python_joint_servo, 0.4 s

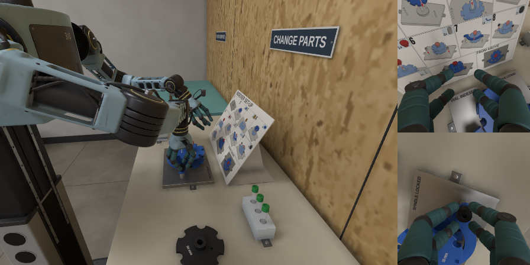R joints 65 0 -99 74 67 -76 -121, 399 75 929, 0 0 -100, -94 -34 0, 14, tips 18 -15 131, 19 15 131, -19 15 131, -19 -15 131. L joints 6 50 -20 113 -137 55 -81, 523 252 1016, 59 -25 -77, -38 -92 0, 31, tips 19 24 131, 19 -23 131, -19 -24 131, -19 23 131. Torso joints 870. Base. Camera 384 -578 1378, 11 89 -44, 99 -13 -1
right.servo_j([1.127, -0.001, -1.721, 1.292, 1.174, -1.321, -2.108])
right.gripper.move(0.014)
right.move_thumb(0.018, -0.015, 0.131)
right.move_index(0.019, 0.015, 0.131)
right.move_middle(-0.019, 0.015, 0.131)
right.move_ring(-0.019, -0.015, 0.131)
left.servo_j([0.102, 0.871, -0.356, 1.964, -2.397, 0.967, -1.409])
left.gripper.move(0.031)
left.move_thumb(0.019, 0.024, 0.131)
left.move_index(0.019, -0.023, 0.131)
left.move_middle(-0.019, -0.024, 0.131)
left.move_ring(-0.019, 0.023, 0.131)
torso.move(0.870)
base.move(0.000, 0.000, 0.000)

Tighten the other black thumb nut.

right.servo_j([1.174, -0.017, -1.798, 1.276, 1.240, -1.259, -2.876])
right.gripper.move(0.005)
right.move_thumb(0.018, -0.010, 0.131)
right.move_index(0.019, 0.010, 0.131)
right.move_middle(-0.019, 0.009, 0.131)
right.move_ring(-0.019, -0.009, 0.131)
left.move_thumb(0.019, 0.023, 0.131)
left.move_index(0.019, -0.023, 0.132)
left.move_middle(-0.019, -0.023, 0.131)
